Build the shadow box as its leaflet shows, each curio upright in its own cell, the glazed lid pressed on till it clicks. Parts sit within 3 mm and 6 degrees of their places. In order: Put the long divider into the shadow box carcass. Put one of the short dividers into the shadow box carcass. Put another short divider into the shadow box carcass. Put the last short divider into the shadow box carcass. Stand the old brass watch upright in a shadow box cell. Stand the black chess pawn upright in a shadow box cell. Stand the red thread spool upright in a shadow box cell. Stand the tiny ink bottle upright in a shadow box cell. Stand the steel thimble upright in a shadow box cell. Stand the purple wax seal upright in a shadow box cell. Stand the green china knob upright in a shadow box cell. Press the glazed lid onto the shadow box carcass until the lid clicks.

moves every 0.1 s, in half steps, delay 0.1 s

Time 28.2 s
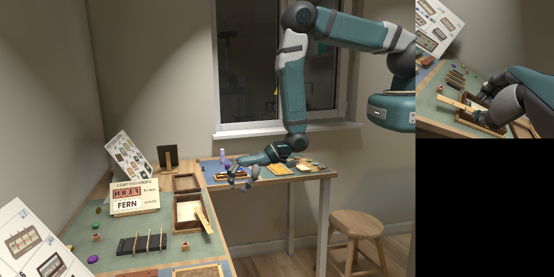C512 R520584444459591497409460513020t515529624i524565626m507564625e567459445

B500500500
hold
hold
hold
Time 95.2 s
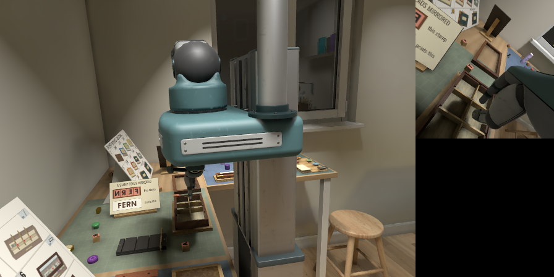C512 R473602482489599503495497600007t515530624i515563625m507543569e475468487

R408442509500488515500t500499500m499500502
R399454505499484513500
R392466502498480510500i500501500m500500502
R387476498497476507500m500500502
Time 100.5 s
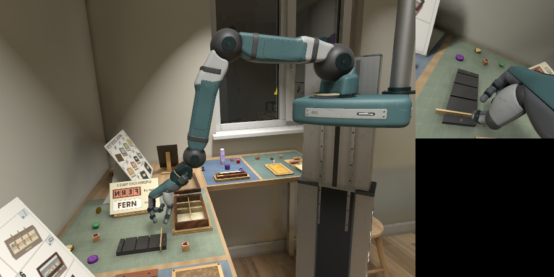C512 R455607438495597475403501525010t515529624i515565625m506544575e515474450

hold
hold
hold
hold
R499516504
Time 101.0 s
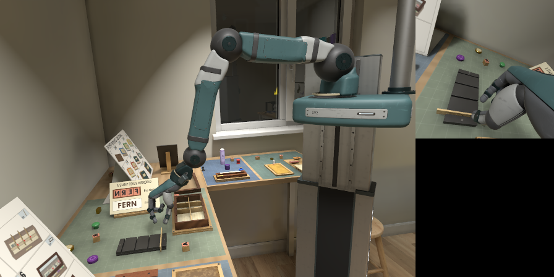C512 R455607438495597475403501525010t515529624i515565625m506544575e515474450

R497532507499502502500
R497540507
R498538506
R499534502501500503500
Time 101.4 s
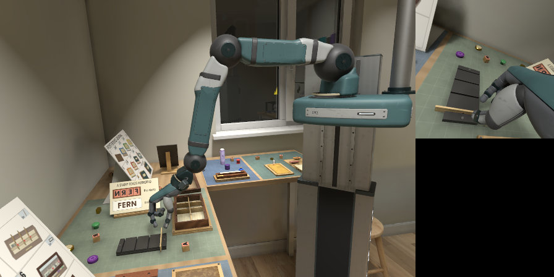C512 R454613439494597475403501525010t515529624i515565625m506544575e514481450

R502530501
R502518501
R499506502500500500500
hold
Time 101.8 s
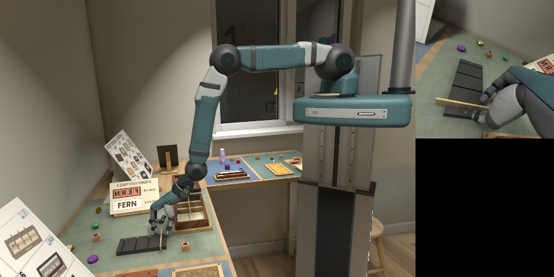C512 R454619439493597476403500525010t515529624i515565625m506544575e514485450

R500500500
Rt500504500i500497500
hold
Rt500504500i500497500
Rt500504500i500496500
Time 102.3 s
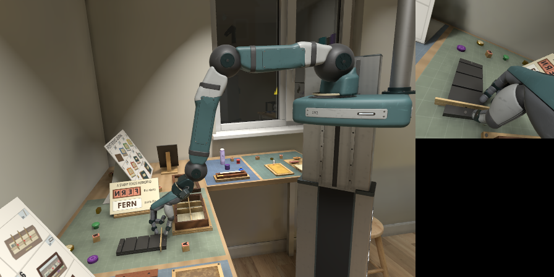C512 R454619439493597476403500525006t515532624i516563625m506544575e514485450

Rt500499500
Ri500496500
Ri500496501
Ri500496500
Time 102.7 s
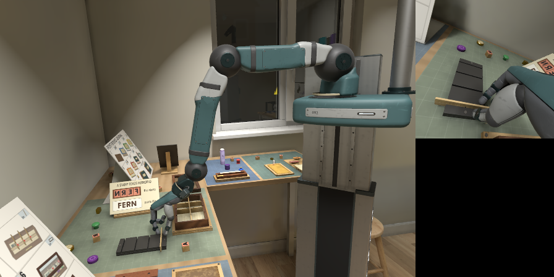C512 R454619439493597476403500525004t515532624i516559625m506544575e514485450

Ri501495500
Ri501493499
Rt501504499i501496499m500500499
Rt500505500i500497500
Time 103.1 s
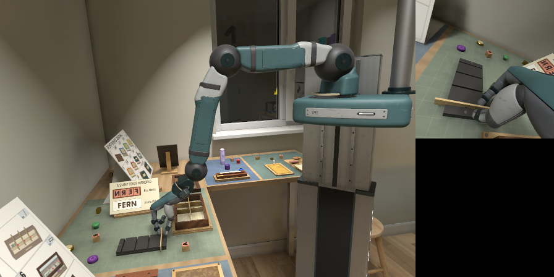C512 R454619439493597476403500525002t515531624i516553626m506544575e514485450

Ri500501500
Rt500503499i500496499
Rt500505498i501492497m500500498
Rt500505498i501492497m500500497
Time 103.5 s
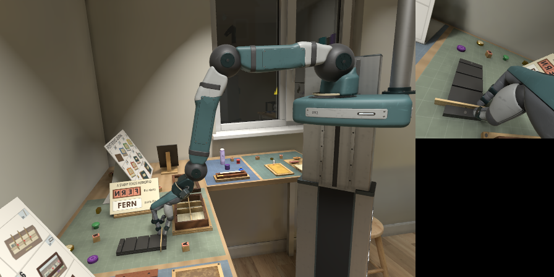C512 R454619439493597476403500525000t515535624i517551625m506544574e514485450

Rt501511497i502489496m500500497
Rt501512497m500500497
Rm500500497
R504498500m500500497
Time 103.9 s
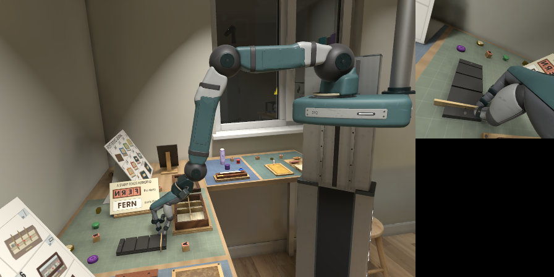C512 R454619439493597476403500525000t515537624i517550625m506544569e514485450

R503484499i502489496m500500497
R503468499t502510497m500500497
R502458501
R505456504t503510497i500492497m500500497
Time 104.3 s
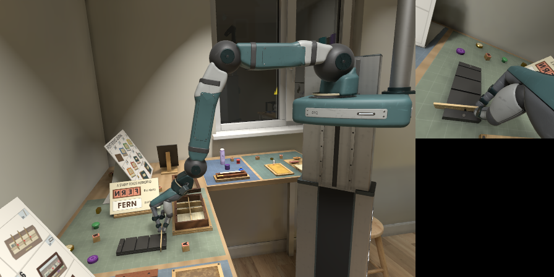C512 R454613439493597476403500525000t514536624i518548625m506544566e514480450

R513456520500504500500t503507498i500495498
R529458540500508500500t503505499i499497499m500501499
R549466562497514501500t503506499m500500501
R563474579497518501500t503507498m500500502
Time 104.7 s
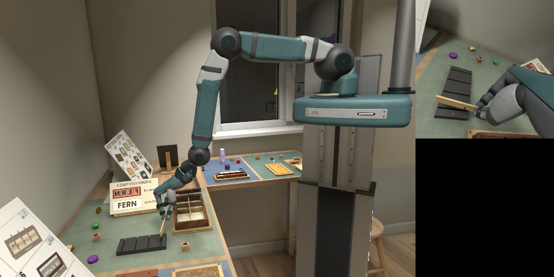C512 R460605447491597476405499531000t515535625i517549625m506545564e516470455

R573484587497520501500t503508497i501495498
R576490586499522502500t502509497i501493497m500501500
R579492583499522502500t502509497i501491497m500501498
R584496581500522500500t502510497
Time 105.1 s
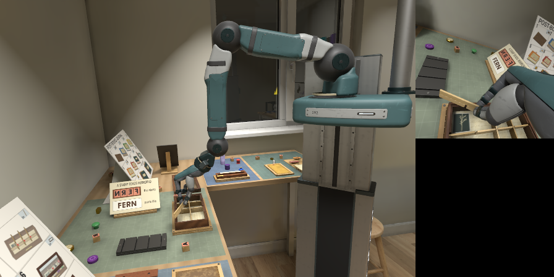C512 R475602464486596476411498545000t515537624i517550625m506545565e518465466

R587498580499524502500t503511497i502489496m500500498
R588500576499524502500
R592502571499526502500
R594502567499526502500
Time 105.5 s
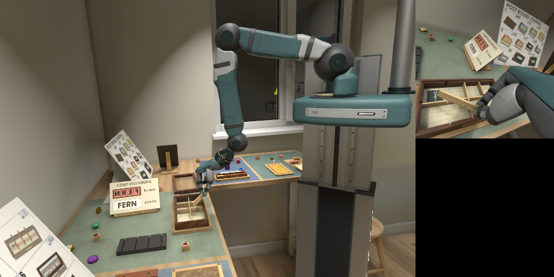C512 R494602479481596478420498560000t515537624i517550625m506545563e520465479

R597504564499528502500
R601506559499530502500
R605506556499530502500
R604504552501532503500
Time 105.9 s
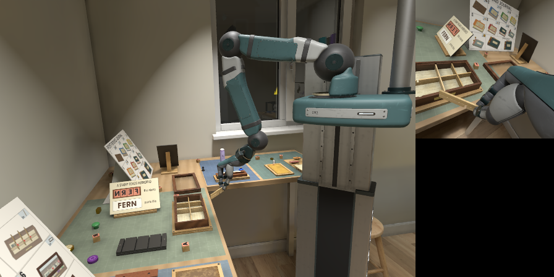C512 R514603491475595482434497575000t515537624i517550625m506545563e525470494

R600502546500532504500
R592502539501530503500
R573500527499524502500
R552498516500516500500
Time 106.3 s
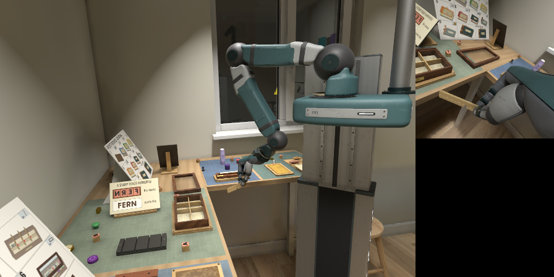C512 R532603499469594487451496587000t515537624i517550625m506545563e532478508

R527498508500508500500t502509497i501492497
Rt502506498i501495498
Rt502505499i501496499m500500501
R500500500500500500500m500499502
